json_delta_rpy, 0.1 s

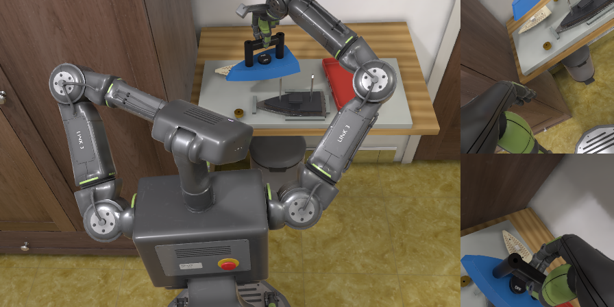R 521 -184 270, 0 0 -100, 96 28 0, 17, tips 15 32 124, 25 64 125, 6 64 125, -10 43 56, -22 42 51. L 230 -7 132, -12 0 -99, -99 0 12, 96, tips 15 12 123, 21 -106 124, 4 -106 125, -13 -107 122, -28 -104 102. Base. Camera -554 -101 1074, 64 3 -77, -4 -100 -7

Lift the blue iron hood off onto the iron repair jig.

{"right": {"position": {"x": 3.6, "y": 17.3, "z": -0.1}, "rotation": {"roll": 0.1, "pitch": -0.1, "yaw": 4.0}, "grip": 0.02}}
